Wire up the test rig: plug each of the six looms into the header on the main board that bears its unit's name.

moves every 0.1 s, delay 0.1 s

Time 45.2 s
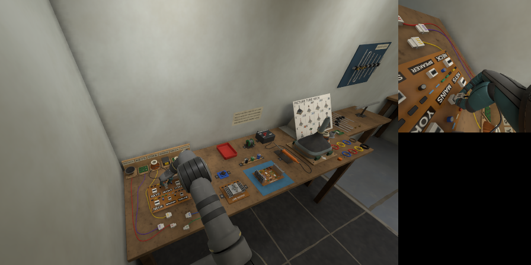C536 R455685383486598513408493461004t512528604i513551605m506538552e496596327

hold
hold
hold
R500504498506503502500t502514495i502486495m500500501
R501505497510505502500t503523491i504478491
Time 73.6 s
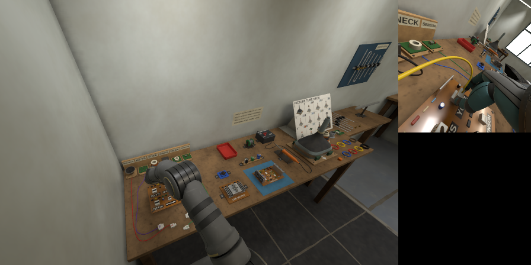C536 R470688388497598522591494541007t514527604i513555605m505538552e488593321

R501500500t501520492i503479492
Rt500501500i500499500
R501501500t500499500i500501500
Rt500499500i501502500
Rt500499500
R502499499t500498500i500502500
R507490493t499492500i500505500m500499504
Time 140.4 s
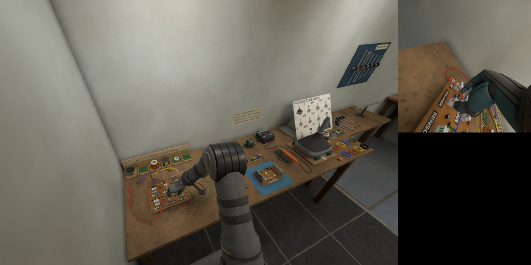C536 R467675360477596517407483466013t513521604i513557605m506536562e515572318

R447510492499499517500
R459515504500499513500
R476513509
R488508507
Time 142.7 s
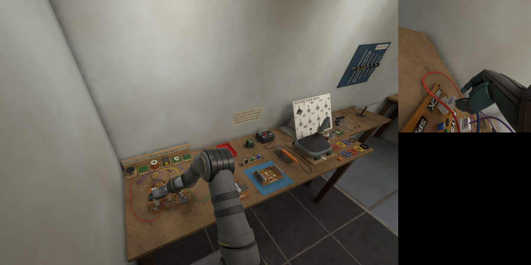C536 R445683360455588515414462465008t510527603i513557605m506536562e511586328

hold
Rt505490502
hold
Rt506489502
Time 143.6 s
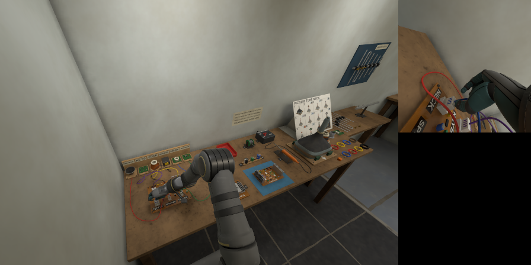C536 R445683360455588515414462465009t511525604i513557605m506536562e511586328

R504483491t506487501
R505482489t504491501
R503486492t499501500
Rt495508499
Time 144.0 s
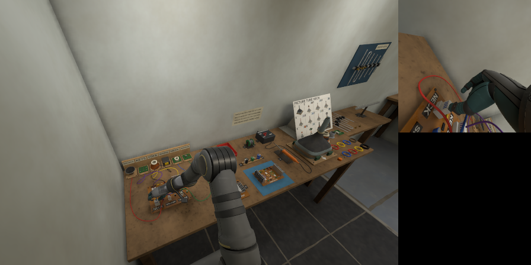C536 R446679357455588515414462465022t518512606i513557605m506536562e512582325

Rt495509499
Rt497507499
hold
R502497499502500500500t499497500i500504500
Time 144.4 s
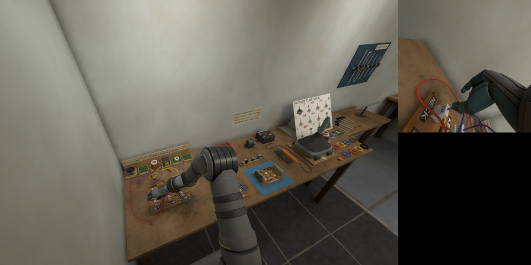C536 R446677356455588515414462465014t514520605i513557605m506536562e513580324

R508486493507501498500t499491500i500510500
R516474488514502497500t499485500i500515500
R526466487519503495500t500482500i500518500
R534464491522503494500t500481500i500518500
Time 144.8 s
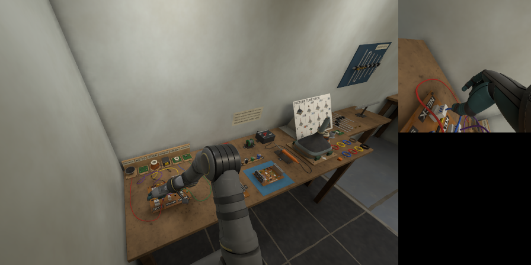C536 R448674355456588520413465464025t513514605i513565605m506536562e514576321

R539465499523503494500t500481498i500518498
R542467505524504494500i500512498
R543469509524504494500
R543470510524504494500
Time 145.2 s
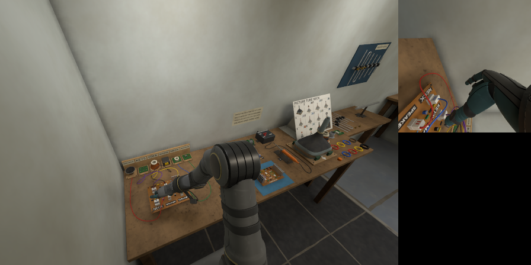C536 R459662354463582543410480460057t512492604i513587604m506536562e519563307

R541472510522503494500
R535476509519503495500
R524484507513502496500
R513491504
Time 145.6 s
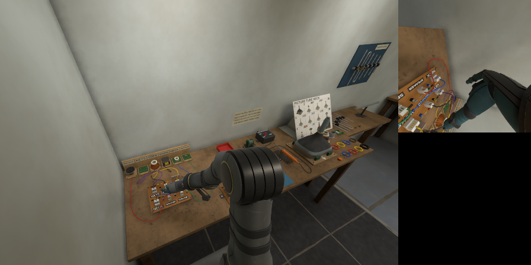C536 R472653358470571564408496461061t512489603i513589604m506536562e522556295

hold
R502499501501500500500
hold
hold
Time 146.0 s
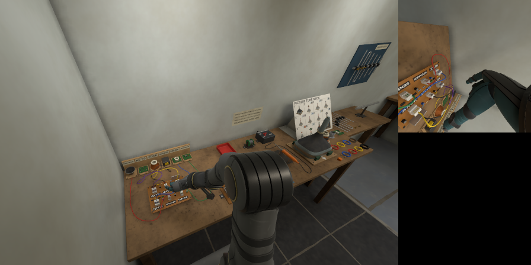C536 R476651359472567568408500462061t512489603i513589604m506536562e523555292

hold
hold
hold
hold
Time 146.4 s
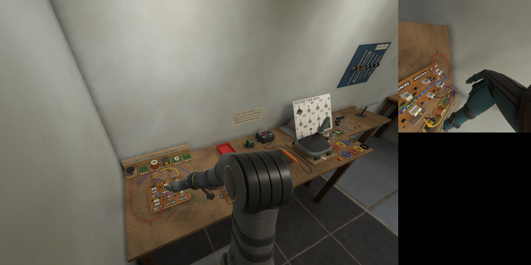C536 R476651359472567569408500462061t512489603i513589604m506536562e523555292

hold
hold
hold
hold
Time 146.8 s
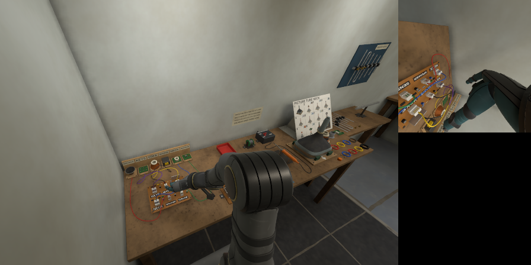C536 R476651359472567569408500462061t512489603i513589604m506536562e523555292

done
